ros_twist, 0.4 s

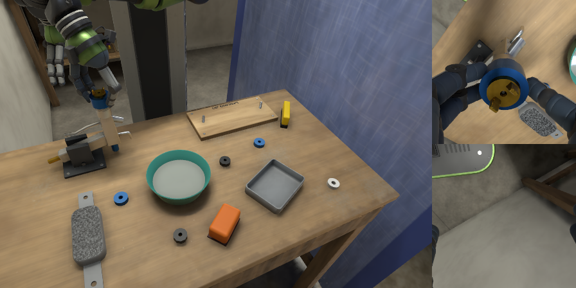R 156 -221 106, 18 0 -98, 98 0 18, 126, tips 0 -75 146, 12 74 147, -12 74 147. L 395 -44 185, 0 0 -100, 49 87 0, 34, tips 0 27 144, 12 -24 146, -12 -24 146. Camera 923 180 563, -71 6 -70, 3 100 6

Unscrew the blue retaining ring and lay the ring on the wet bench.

right_twist: {linear: {x: 0.000, y: 0.001, z: 0.000}, angular: {x: 0.00, y: 0.00, z: 0.00}}
right_gripper: {position: 0.126}
right_thumb: {thumb_x: 0.000, thumb_y: 0.000, thumb_z: 0.000}
right_index: {index_x: 0.000, index_y: 0.000, index_z: 0.000}
right_middle: {middle_x: 0.000, middle_y: 0.000, middle_z: 0.000}
left_twist: {linear: {x: -0.001, y: -0.001, z: 0.052}, angular: {x: -0.03, y: -0.03, z: -0.06}}
left_gripper: {position: 0.019}
left_thumb: {thumb_x: 0.000, thumb_y: 0.021, thumb_z: 0.015}
left_index: {index_x: 0.000, index_y: -0.016, index_z: 0.010}
left_middle: {middle_x: 0.000, middle_y: -0.016, middle_z: 0.010}
